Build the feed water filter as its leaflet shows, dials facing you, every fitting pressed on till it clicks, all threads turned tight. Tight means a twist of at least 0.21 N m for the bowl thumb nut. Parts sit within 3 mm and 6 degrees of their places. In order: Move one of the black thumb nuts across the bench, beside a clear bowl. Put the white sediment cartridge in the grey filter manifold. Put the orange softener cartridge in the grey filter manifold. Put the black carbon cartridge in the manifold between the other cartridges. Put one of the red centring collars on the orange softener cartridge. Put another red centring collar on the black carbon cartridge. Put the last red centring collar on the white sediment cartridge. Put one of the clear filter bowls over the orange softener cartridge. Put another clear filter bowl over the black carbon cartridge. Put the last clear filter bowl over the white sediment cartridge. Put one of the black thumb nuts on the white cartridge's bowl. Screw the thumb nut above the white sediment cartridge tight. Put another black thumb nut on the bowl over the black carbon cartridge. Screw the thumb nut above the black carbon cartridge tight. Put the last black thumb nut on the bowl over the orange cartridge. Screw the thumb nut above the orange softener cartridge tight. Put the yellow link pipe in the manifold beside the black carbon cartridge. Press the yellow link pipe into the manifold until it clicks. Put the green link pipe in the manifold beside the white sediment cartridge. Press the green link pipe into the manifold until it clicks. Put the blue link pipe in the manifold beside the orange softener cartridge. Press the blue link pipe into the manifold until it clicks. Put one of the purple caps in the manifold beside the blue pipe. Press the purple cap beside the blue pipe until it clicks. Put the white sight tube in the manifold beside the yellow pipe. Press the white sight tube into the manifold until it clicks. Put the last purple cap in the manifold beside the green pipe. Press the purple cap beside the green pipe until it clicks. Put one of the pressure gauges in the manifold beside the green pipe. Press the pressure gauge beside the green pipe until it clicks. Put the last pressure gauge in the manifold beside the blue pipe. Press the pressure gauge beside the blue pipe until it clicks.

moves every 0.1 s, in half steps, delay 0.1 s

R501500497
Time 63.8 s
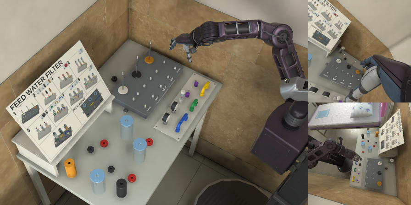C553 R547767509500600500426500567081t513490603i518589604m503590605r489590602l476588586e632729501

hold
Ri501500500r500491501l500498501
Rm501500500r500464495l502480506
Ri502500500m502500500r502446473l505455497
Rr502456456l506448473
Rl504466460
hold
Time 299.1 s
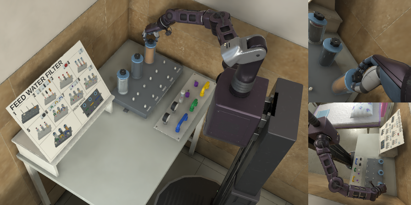C553 R520827587500600500402500518029t513517605i520558605m505558606r492533556l482533550e590758546

Rt500505499i499497499m500497498
Rt501515496i499493498m500492497r500500498l500500498
R502498498502502500500t501518495i499492497m500490496l501500498
R502498498502522500500r500500497
R502498498500544500500t501518495i499491497m500490496l501501498
R502498498500558500500r500500498l501500498e506470506
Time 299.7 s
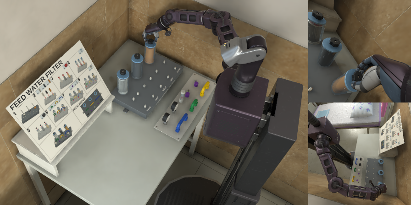C553 R520827587500600500403500523024t513520604i520555605m505557605r492533554l482533549e591757546

R502498498500562500500t502519494i498490497m499489496r500500498
R502498496500566500500m499488496r500500498l500500498e506494500
R502498496500570500500t503520494r500500498l500500498
R502498498502574502500t504519495r500500498
R502498498502588500500t504521494i498488497m500486495r500500498l500500498
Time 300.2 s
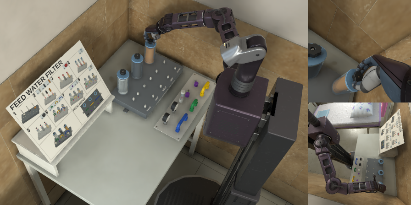C553 R519827587501600499428501569023t512521604i520555605m505557605r492533551l482533546e592754547

R502498498500598500500t504524492i498487496m499485494r500501498
R502496498500574500500m499485494l500501499
Rl500501499
R504496498500508500500t506523492r500501499
hold
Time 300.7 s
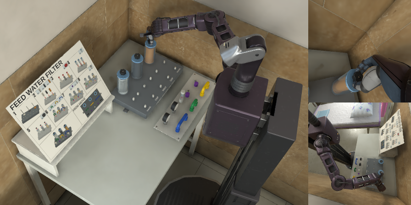C553 R519827587500600500480500598022t510521604i521554605m505557606r492534548l482534544e585757546

R504498496500502500500
R504498496
Rt507524492i497488496r499501499l500501500
R504496498500516500500
R504498498500546500500
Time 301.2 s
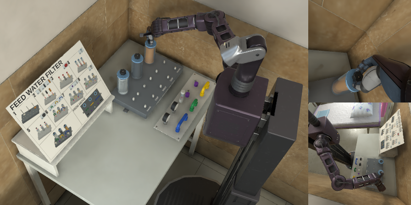C553 R519827587500600500481500598022t511521604i521554605m505557606r492535547l482534543e585757546

R504498496500572500500
R504498496500584498500
R504498496500586498500e418504476
R506500494498588498500e402484469
R506498494500574500500t510524492m499484494r500501500e410476468
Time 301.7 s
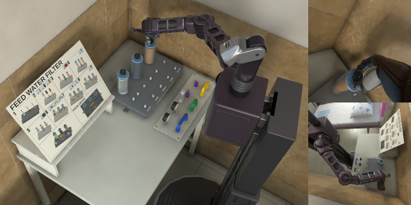C553 R519827588500600500536500593022t509521604i520554605m505558606r491536547l482535543e572760542

R506496494500542500500
Rt513523492m499483493
hold
Rt514524491
Rt515527490i497488496m498481492
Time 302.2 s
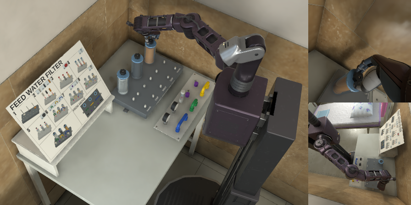C553 R519827588500600500563500577022t508521604i521553605m506558606r491536547l482535543e560756539

R505496492500504500500t515531486i497486494m498479490
R505496492500508500500t515532486i497485494
R505498492498512500500e483500491
R505498492498516500500i496485494e477498488
R505496492498516500500e475500488
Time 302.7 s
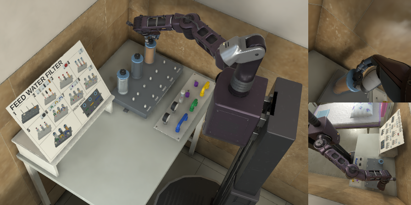C553 R519827588500600500566500575021t509522604i522552605m507558606r491536547l482535543e559756538

R505496492500516500500t516532485e477504488
R505496492500512500500e483502489
hold
hold
hold
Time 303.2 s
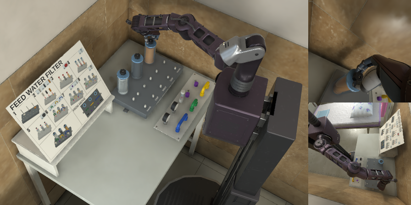C553 R519827588500600501572499569021t511522604i521553605m507558606r491536547l482535543e555756536

Rt509519494i497491497m498487495
Rt501502500i500499500m500499500
Rt500498500i500502500m500502500
Rt500496500i500504500m500504500
Rt501495500i499506500m500505500r500500501l500500501
Rt501496500i499506500m499503499r500498503l500498502
Rt501499500i498505499m499499499r500498506l500499502
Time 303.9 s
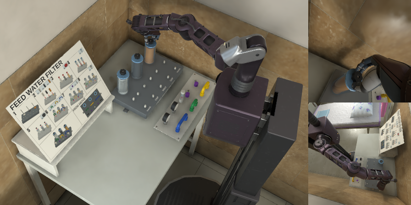C553 R520826588500600501573499568030t511518604i522558605m506562606r491536547l482535543e555756536

Rt501501500i499502500r500499503l501499504
Ri499500500
Rr500500502l500500503
R502488494500498500500i500499500e502488506
R503472490500494500500e515466515
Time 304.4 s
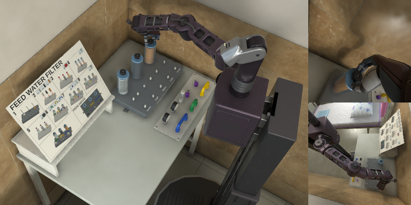C553 R519827588500600500573500568032t512517604i520562605m506562605r491535552l482534548e555756535

R507464483502486500500r500500502l500500501
R510472471504474502500
R513484461504466502500
R515492457504462502500r500499501
R513496457504460502500
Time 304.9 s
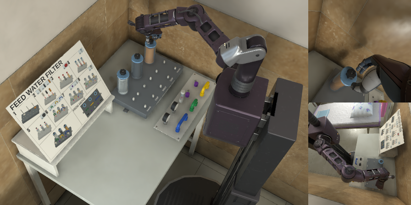C553 R521821583499600503561498579032t512517604i520562605m505562605r491534555l481534549e564746542

R511498457504460504500
R511498459504460504500l501499501
R511498459504462502500
R509498459504462502500
R507500459504460502500
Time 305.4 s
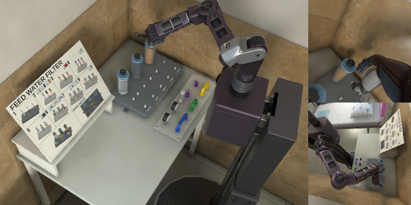C553 R524820573496600506530496595032t512517604i520561605m505562605r491533556l482533550e577743546

R507500461504460502500
R508500463504460502500
R504500464504462504500
R504502464504462504500
R502502464504460502500
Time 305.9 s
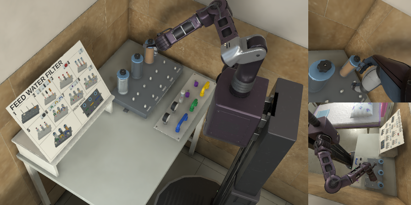C553 R525820564491599508496492600032t512517604i520561605m505562605r491533556l482533550e587744547

R502502466504460502500e540516499
R498500468504462502500e536518500
R498500470504462502500e536512500
R494500470506460504500e530510498
R494502470506460504500e532510498
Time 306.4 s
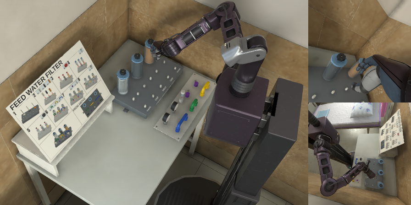C553 R525821556487599508463488592032t512517604i520561605m505562605r491533556l482533550e596746548

R492502472504460504500e526506498
R490502475504462502500e522502498
R488502473504462502500
R486502473504462502500
R484502475504460504500
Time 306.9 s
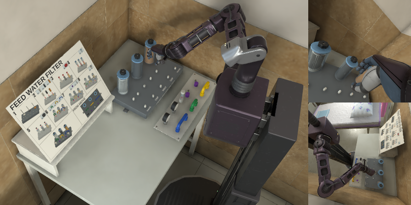C553 R522822548482598507432482571032t512517604i520561605m505562605r491533556l482533550e602748547

R484502477504460504500
R484502477504460502500
R483500479506462502500
R481500479506462504500
R479502479504460504500
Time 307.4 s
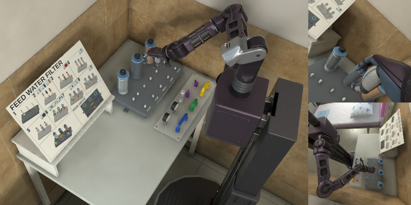C553 R518822543478597505412478543032t512517604i520561605m505562605r491533556l482533550e603748547

R477502480504460502500
R477502480504462502500
R477500482504462502500
R477500482504462504500
R477500484504464504500
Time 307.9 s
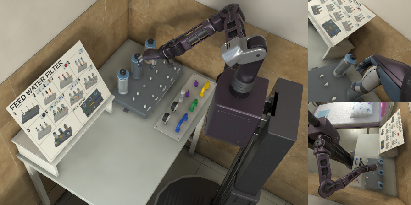C553 R513823539475597500404476513032t512517604i520561605m505562605r491533556l482533550e600748547

R481502485504470502500
R487500489504480500500
R493498492502490500500
hold
R502500498
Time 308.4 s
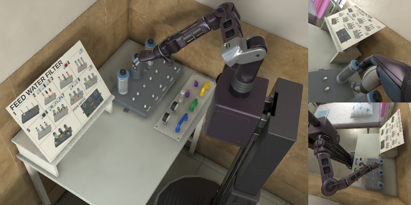C553 R508823536474597498404474491032t512517604i520561605m505562605r491533556l482533550e595747548

hold
hold
hold
B500501494
B500503483
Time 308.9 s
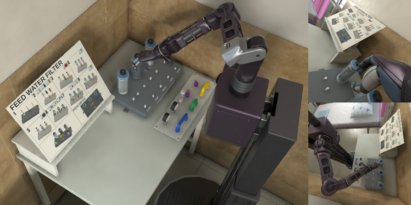C553 R509823536474597498404474491032t512517604i520561605m505562605r491533556l482533550e595747548

B500504469
B500506456
B499508445
B499509437
B500510430
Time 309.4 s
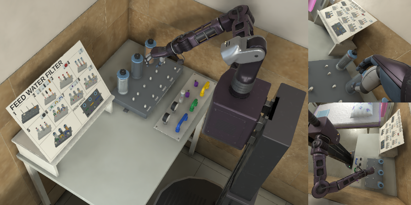C553 R525823545474597501404474505032t512517604i520561605m505562605r491533556l482533550e610747545

B500511425
B500511422
B500511423
B500511426
B500510433
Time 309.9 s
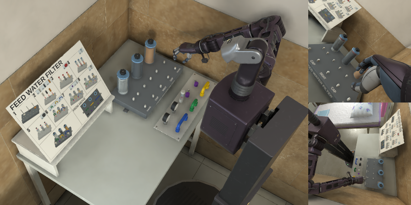C553 R559823555475597509409474532032t512517604i520561605m505562605r491533556l482533550e639747532

B500508440
B500507450
B499505462
B499503475
B500501488
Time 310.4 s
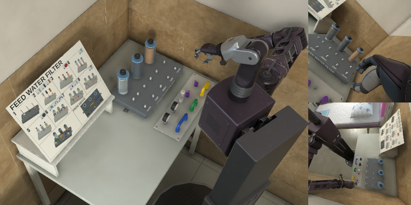C553 R582823556478597513416474548032t512517604i520561605m505562605r491533556l482533550e659747517

hold
hold
hold
hold
hold
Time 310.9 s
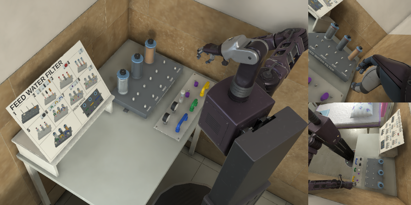C553 R584823557478597513417474549032t512517604i520561605m505562605r491533556l482533550e661747515

R507516486
R515534474
R523550462
R526558457
R528566456
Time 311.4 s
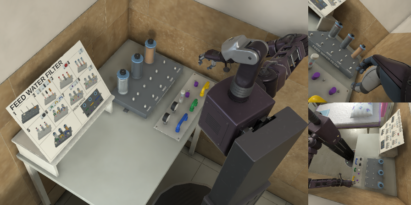C553 R587831551478597513417474549032t512517604i520561605m505562605r491533556l482533550e663752513

R525572458
R517570467
R509562479
R504542489
R500520494
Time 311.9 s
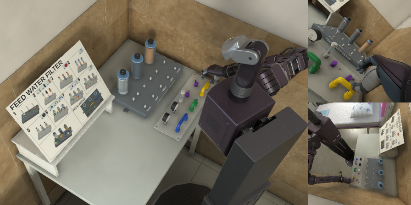C553 R592847544478597513417474549032t512517604i520561605m505562605r491533556l482533550e666765507

hold
hold
hold
R497516503t501503500i500499500m500499500e494514500
R497534503t501509499i499496500m500496499r500501498l500500498e489532493
R497542503t501504500i500498500m500498500r500500499l500500499e490542488
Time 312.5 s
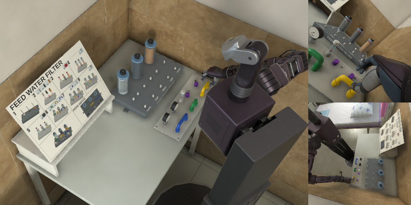C553 R592849544478597513417474549031t512518604i520561605m505561605r491533556l482533550e666768506

R499536498t500498500i500501500m500500501l500500501
R499522498i500502500m500502501r500500501l500500501
hold
hold
hold
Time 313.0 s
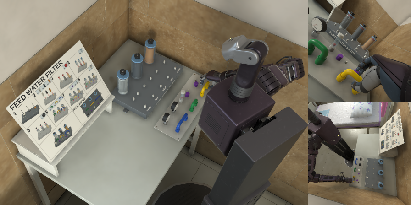C553 R592857544478597513417474549030t513518604i520561605m506561606r492534555l482533550e664776503

hold
hold
R497498500
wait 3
Rt500505500i500496500m500494499
hold
Ri500495500m500495500
Rt500504500i500495500m500496500
Ri500495500m500496500
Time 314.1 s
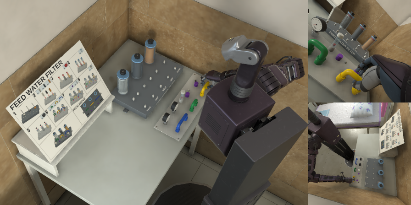C553 R592857544478597513417474549020t513523604i520555605m505555605r492534555l482533550e664776503

Rt500503500i500495500m500495500
Rt500503500i500495500m500495500
Rt500504500i500495500m500495500
Rt500499500i500495500m499500500
Rt500504499i500499499m500499499
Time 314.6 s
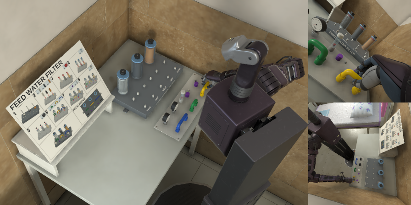C553 R592857544478597513417474549012t513525605i520550606m506550606r492534555l482533550e664776503

Rt501510497i499497498m500496498r500500498l500500498
Rt501515495i499495497m500494497l501500498
R494484500r500500497
R493458498t501513496i499494498m499493497l501501498
R476436499r500500498
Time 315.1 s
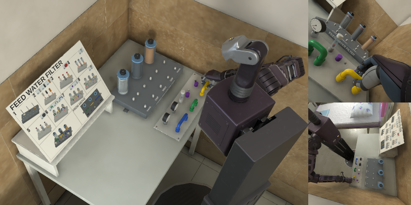C553 R592855544478597513417474549011t513527604i520550605m506550605r492534553l482533548e664775504

R449430501r500500498l500500498
R423438502
R403456503r500500498l500500498
R389470505
R382482505r500500498l500501498
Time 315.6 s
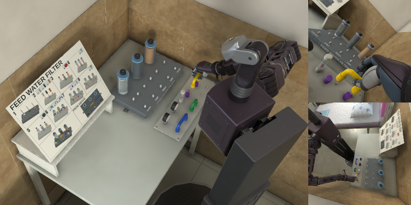C553 R575841545478597513417474549011t513527604i520550605m505549605r492534550l482533545e658763514

R380490504
R382496503
R383498504r500501499l500501499
R383500504
R383502504e391512516
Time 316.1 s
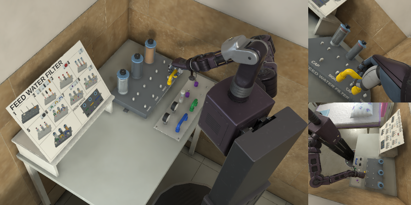C553 R546840547478597513417474549011t513527604i520550605m505549605r492534548l482535543e634767524

R383504504e389510507
R392508502r500501499e395512499
R413512500e413514492
R442512499
R473506499
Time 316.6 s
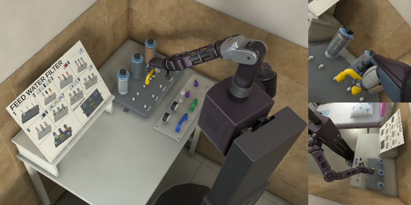C553 R520842548478597513417474549011t513527604i520550605m505549605r492535547l482535543e608770526

hold
hold
R500498497
hold
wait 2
R502500496
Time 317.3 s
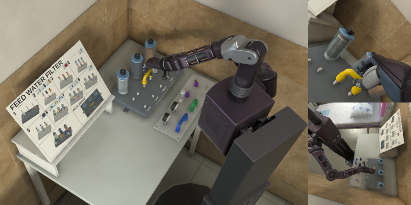C553 R518843548478597513417474549011t513527604i520550605m505549605r492535547l482535543e604771525

hold
R500500497500502500500
hold
hold
R500504497503498503500
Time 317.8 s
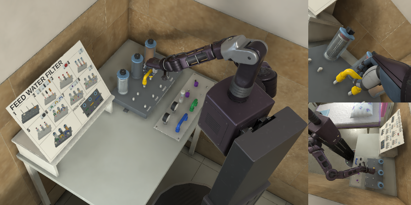C553 R518843548478597513417474550011t513527604i520550605m505549605r492535547l482535543e604771525

R502510496507496505500
R502516496
R500520497
R500524497
R500522497501500502500
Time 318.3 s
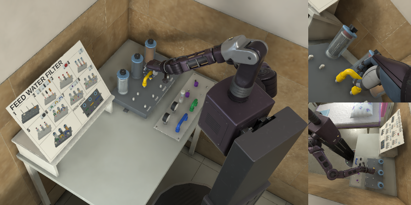C553 R518847548476596515417471548011t513527604i520550605m505549605r492535547l482535543e605775523

R500514497
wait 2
Rt501509497i499495498m500495498r500501500
Rt500503499i500498499m500498499
Rt500499500i500501500m500501500r500499500
Rt500497500i500503500m500503500r500499500
Rt500495500i500505500m500505500
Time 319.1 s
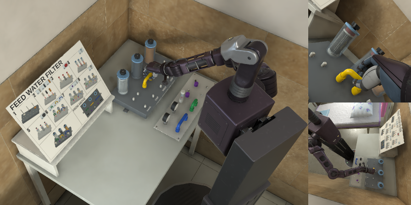C553 R518849548475596516417470548013t513525604i520551605m505551605r492535547l482535543e605779522

Rt500489500i500512500m500513500r500500503l501498502
R499498498t500492500i500510500m500511500r500499503l501498503
Rm500507500r500499506l500499505
Ri500502500l500499504
hold
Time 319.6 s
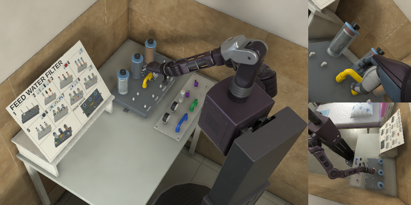C553 R518849548475596516417470548034t513516604i520563605m505563605r492534553l482533548e605779522

Rr500500502
Rl500500501
R500494497l500500501
R502480496
R503466495499500498500r500500501
R505468493494500490500
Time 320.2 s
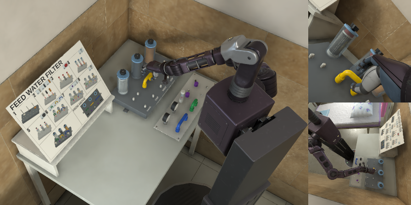C553 R518847547475596516417470548035t513516604i520563605m505563605r492534555l482532550e605778522

R508484491488500479500
R509494489484500474500
R512498490482502473500e456430513
R514498491485502476500e457438508
R512498493489502481500e469456503
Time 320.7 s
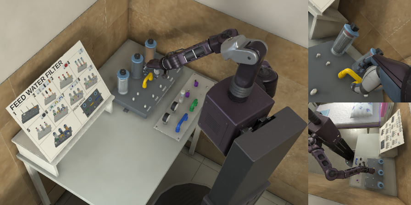C553 R521844545492600505414491551035t513516604i520563605m505563605r492534556l482532550e600764527

R508504494493502488500e482486500
R503512495e497506497
R502518496
R502524496
R506534495
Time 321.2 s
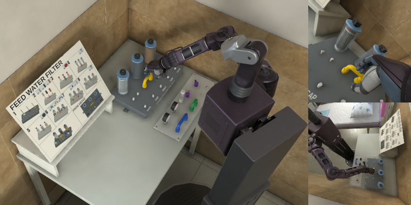C553 R523846545499600500414499552034t513516604i520562605m505562605r492534556l482532550e596761526

R509544492i500501501
R509544492
R509544492
Rm500500501
Ri500501502
